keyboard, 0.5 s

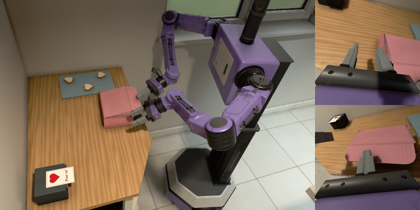R -1 866 975, -79 34 -51, -52 7 85, 0. L -17 843 793, -82 55 -15, -22 -6 97, 46. Base. Camera 971, 7 68 73, 99 -11 0

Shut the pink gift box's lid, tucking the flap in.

R> a23 r76 s15 i3 l7 z2 L> a46 r18 s21 i9 e10 l15 z17
